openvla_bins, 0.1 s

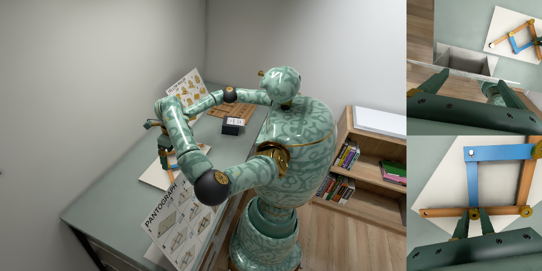R -115 66 1306, -1 78 63, -87 31 -40, 24. L -110 78 846, -1 78 63, 43 -56 71, 110. Base. Camera 937, 1 -78 -63

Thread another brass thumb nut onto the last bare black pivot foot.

129 128 128 127 160 153 0 128 128 128 128 128 128 255 128 128 128
